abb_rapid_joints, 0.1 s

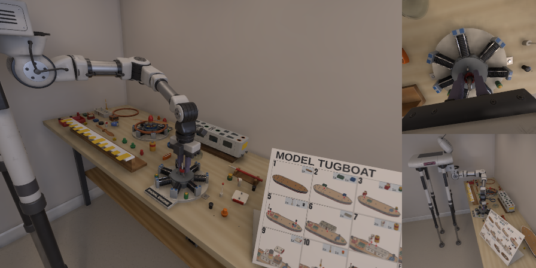R joints 4 90 105 103 93 75 72, 524 -404 69, 1 0 -100, 0 -100 0, 22. Torso joints 670. Base. Camera 40 -805 501, 75 52 -41, 60 -80 8
MoveAbsJ [4.5,90.5,104.9,103.2,93.5,75.5,71.8], vmax, fine, tool0;
g_MoveTo 22.2;
Set_torso [670.0];
Set_base [0.0,0.0,0.0];

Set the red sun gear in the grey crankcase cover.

MoveAbsJ [4.4,90.4,105.1,103.4,93.7,75.4,71.7], vmax, fine, tool0;
g_MoveTo 13.8;
Set_base [0.1,0.1,0.0];
